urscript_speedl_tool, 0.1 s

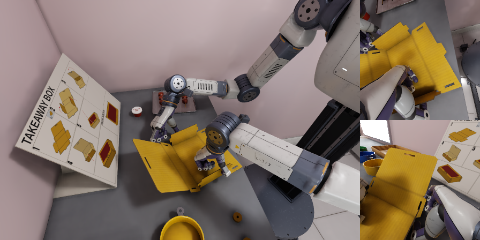R -34 571 429, 28 84 -46, -79 -7 -61, 33, tips 15 15 108, 15 81 110, 6 43 74, -10 41 66, -21 39 59. L 133 577 316, 33 86 -39, 55 -51 -66, 31, tips 16 -15 108, 16 -78 108, 6 -44 74, -10 -40 66, -21 -39 59. Base. Camera 593, 1 72 69, 100 -1 0

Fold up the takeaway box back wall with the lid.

speedl(in_tool([0.018, -0.022, -0.013, -0.31, -0.05, 0.14]), a=5) # right
rq_move(173) # right
set_thumb([0.000, 0.000, 0.000]) # right
set_index([0.000, 0.000, 0.000]) # right
set_middle([0.000, 0.000, 0.000]) # right
set_ring([0.000, 0.000, 0.000]) # right
set_little([0.000, 0.000, 0.000]) # right
speedl(in_tool([0.000, 0.000, 0.000, 0.00, 0.00, 0.00]), a=5) # left
rq_move(142) # left
set_thumb([0.000, 0.000, 0.000]) # left
set_index([0.000, 0.000, 0.000]) # left
set_middle([0.000, 0.000, 0.000]) # left
set_ring([0.000, 0.000, 0.000]) # left
set_little([0.000, 0.000, 0.000]) # left
set_base([0.000, 0.000, 0.00])
